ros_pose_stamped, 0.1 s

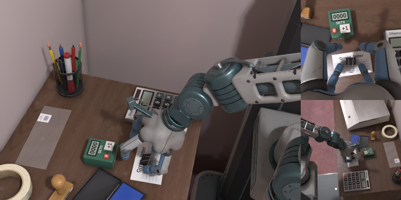R 148 -394 39, -3 -42 -91, -65 70 -30, 70, tips 0 -43 157, 43 0 157, 0 46 158, -45 0 158. Camera 697 -289 811, -68 -12 -72, -22 97 5
pose: {position: {x: 0.1484, y: -0.3941, z: 0.0391}, orientation: {x: 0.335, y: -0.917, z: 0.197, w: 0.091}}
gripper: {position: 0.0699}
thumb: {thumb_x: 0.0000, thumb_y: -0.0430, thumb_z: 0.1573}
index: {index_x: 0.0432, index_y: 0.0000, index_z: 0.1573}
middle: {middle_x: 0.0000, middle_y: 0.0459, middle_z: 0.1578}
ring: {ring_x: -0.0451, ring_y: 0.0000, ring_z: 0.1576}

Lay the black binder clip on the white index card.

pose: {position: {x: 0.1491, y: -0.3919, z: 0.0560}, orientation: {x: 0.334, y: -0.917, z: 0.197, w: 0.091}}
gripper: {position: 0.0684}
thumb: {thumb_x: 0.0000, thumb_y: -0.0430, thumb_z: 0.1574}
index: {index_x: 0.0431, index_y: 0.0000, index_z: 0.1576}
middle: {middle_x: 0.0000, middle_y: 0.0439, middle_z: 0.1576}
ring: {ring_x: -0.0440, ring_y: 0.0000, ring_z: 0.1576}
